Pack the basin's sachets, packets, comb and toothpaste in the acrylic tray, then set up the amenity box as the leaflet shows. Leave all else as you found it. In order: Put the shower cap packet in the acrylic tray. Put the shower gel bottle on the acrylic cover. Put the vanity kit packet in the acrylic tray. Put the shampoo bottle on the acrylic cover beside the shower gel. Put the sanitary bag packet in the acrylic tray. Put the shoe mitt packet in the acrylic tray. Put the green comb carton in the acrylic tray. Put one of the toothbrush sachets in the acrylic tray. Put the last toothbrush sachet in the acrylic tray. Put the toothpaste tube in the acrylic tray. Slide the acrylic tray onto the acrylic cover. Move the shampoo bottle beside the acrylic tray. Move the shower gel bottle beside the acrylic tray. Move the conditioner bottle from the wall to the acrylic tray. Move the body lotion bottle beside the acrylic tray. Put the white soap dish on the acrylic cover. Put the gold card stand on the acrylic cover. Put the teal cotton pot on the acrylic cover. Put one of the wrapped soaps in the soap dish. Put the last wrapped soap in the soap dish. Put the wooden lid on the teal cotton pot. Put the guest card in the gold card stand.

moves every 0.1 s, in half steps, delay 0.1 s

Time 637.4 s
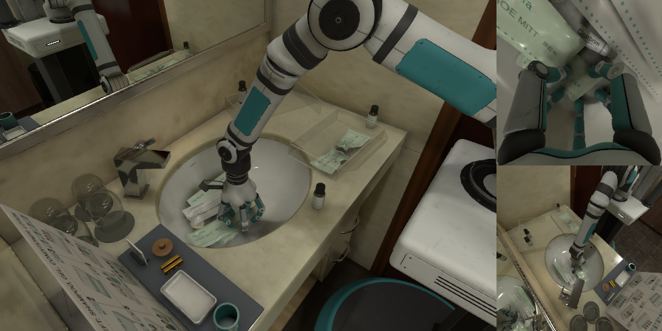C543 R489685399502599488586504551056t500464646i535489647m521530646r479529646l465489647e538537382

R502502499501500498500i495501500r502497500l505502500
Rt500504500
R502502499501500498500t500505500i495501500m497496500r503496500l505502500
Ri495502500l504501500
Rt500505500m497496500r502497500l504501500
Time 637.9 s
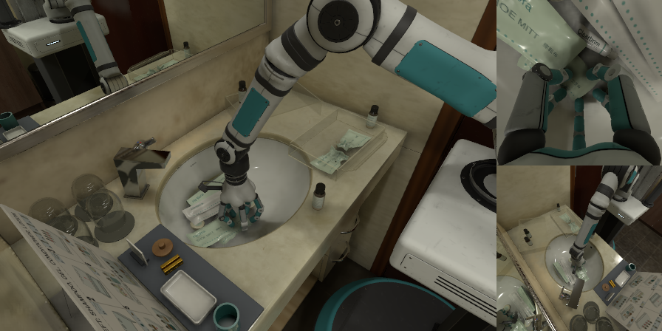C543 R489685399504599489586502551045t500470647i529491647m518525646r482525646l472491646e538538382

Rt500505500i495502500m497496500r503496500l504501500
Rt500505500i495501500m497496500l504501500
Rt500505500i495501500m497496500r503496500l504501500
Rt500505500i495501500m497496500r503496500l504501501
Rt500506500i495501500m497496500r503496500l504501501
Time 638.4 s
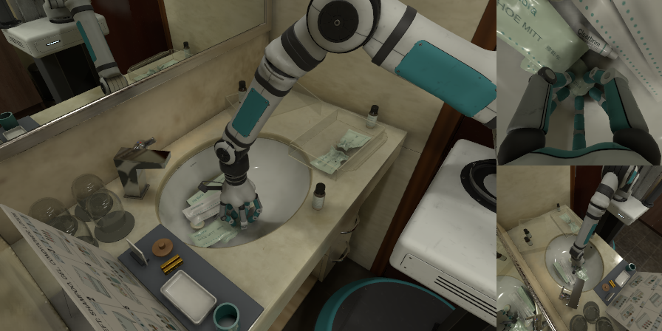C543 R489685399504599489586502551034t500476647i523493647m515521647r485521647l476492646e538538382

Rt500506499i495501500m497496500r503496500l504501500
Rt500506500i495502500m497495500r503495500l505502500
Rt500506500i495502500m497495500r503495500l505502500
Rt500506499i494502499m497495499r503495499
Rt500507499i494502499m496495499r504495499l505502500
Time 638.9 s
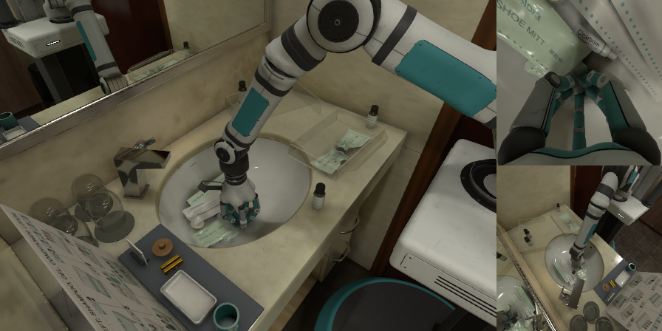C543 R489685399504599489586502551021t500482648i518494647m511515647r489516647l482494647e538538382

Rt500507499m496495500r503495500l505502500
Ri500500499m497495500r503496500l505502500
Rm497495499r503495499l505502499
Rt500506497i493502497m496494496r504494496l506502497
Rt500510495i488504495m494491493r506490493l510503494
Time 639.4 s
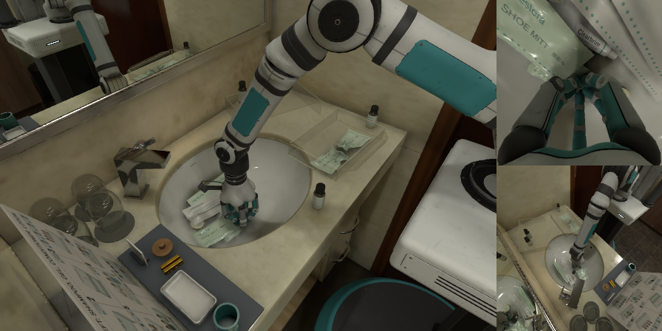C543 R489685399504599489586502551011t500487648i515495646m507511648r492513648l486496648e538538382

Rt500512493i485505493m492489491r508488491l514504491
Rt500511494m494491494r506488493l513504492
R504500501i491503495
R507488502
R510476505
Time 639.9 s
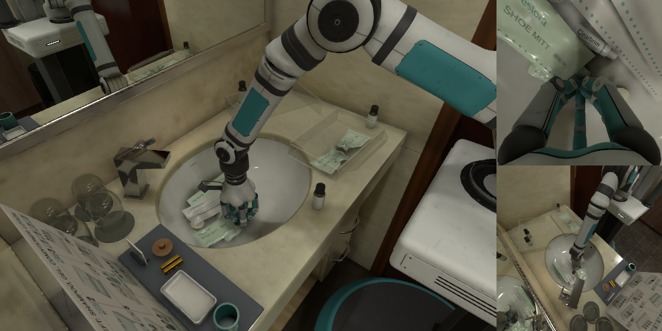C543 R489685399504599489586502551006t500489647i507497644m506507645r494512646l487497647e538538382

R519468513
R525470522m494492494
R533478528
R536482531
R538480530
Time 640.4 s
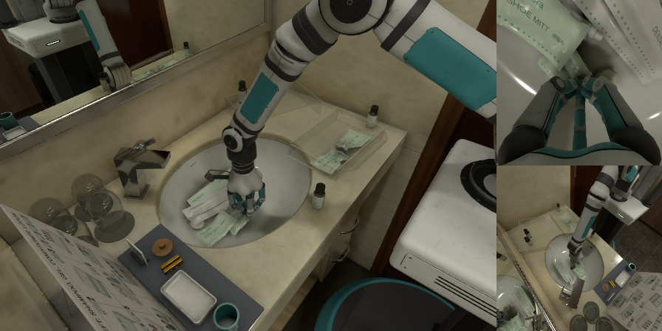C543 R495679404504599489586502551006t500489647i508497644m505508645r495511646l487496647e542532383

R534476530
R530476523
R522480518
R515488510
hold
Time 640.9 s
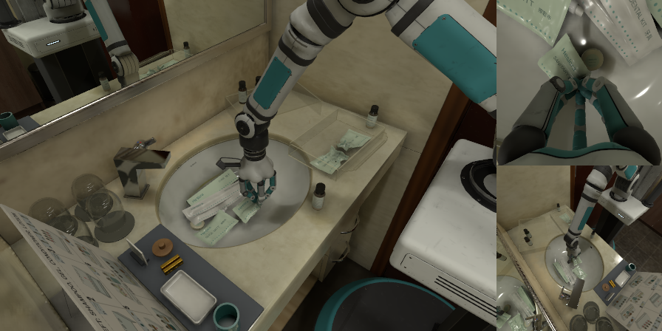C543 R503673410504599489586502551006t500488647i508497644m506507645r495511646l487497647e548526387

hold
hold
hold
hold
hold
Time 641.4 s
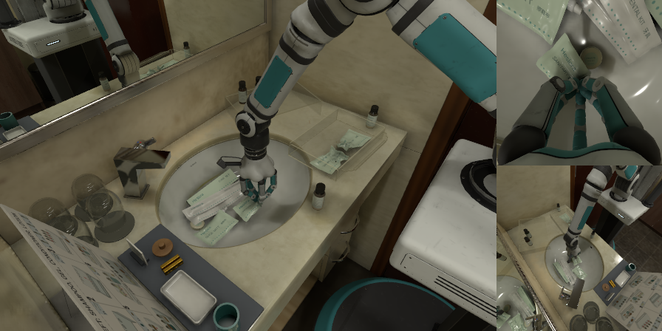C543 R503673410504599489586502551006t500488647i508497644m505507645r495511646l487497646e548526387

hold
hold
hold
hold
hold
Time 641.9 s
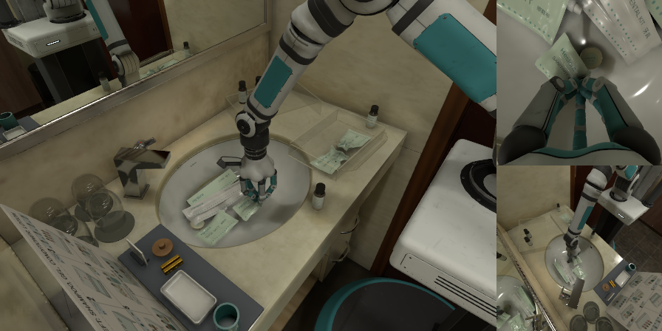C543 R503673410504599489586502551006t500488647i508497644m506507645r495512647l488497646e548526387

hold
hold
hold
R502474499
R502446501
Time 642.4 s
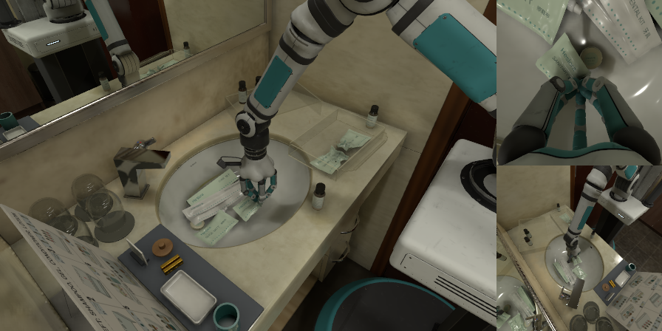C543 R503673410504599489586502551006t500488647i508497644m506507645r495512646l488497646e548526387

R509414503502498499500
R519396509501496498500
R534382515501494496500
R549380523501494496500
R568388532501496496500
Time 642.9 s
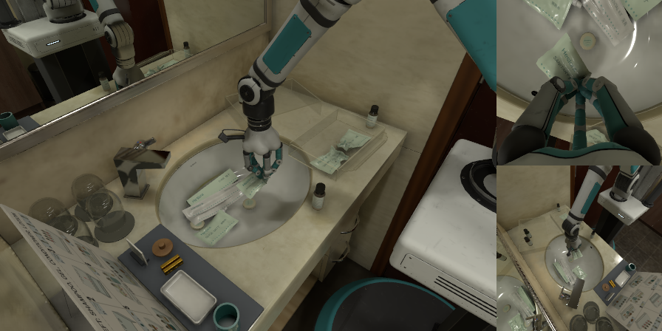C543 R508648413506599491584500554006t500489647i508497644m506507645r495511646l489496646e559512381

R582402538501496496500
R600428548501494496500
R614454554501494496500
R621478558500496494500
R624492559500496494500
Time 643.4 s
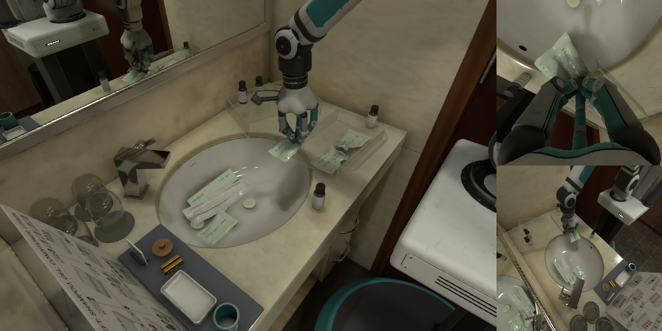C543 R536628426510599492582497557006t500489647i508497644m506507645r495511646l489496646e582497377

R624498559501494496500
R626498559501494496500
R626498559503494495500
R621502558502496493500
R609520551500496494500
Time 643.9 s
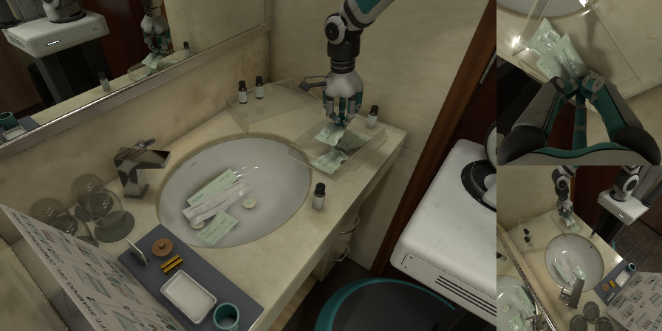C543 R565627440513599493579494561006t500489647i508497644m506507645r495511646l489496646e591495379

R590542542501494496500
R554556526
R519560509501498498500
R502554499501498498500
R499540498
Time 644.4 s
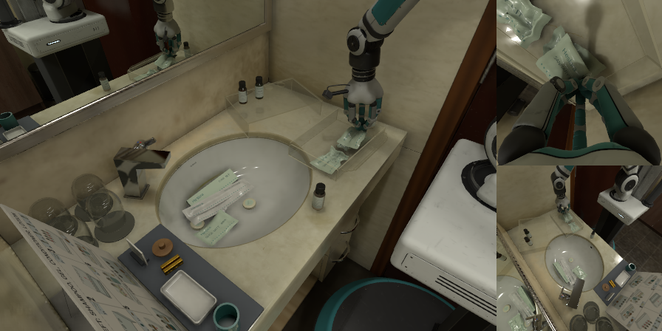C543 R580639447515599493577492563006t500489647i508497644m506507645r495511646l489496645e594499389

R501520498
R502506499
hold
hold
hold
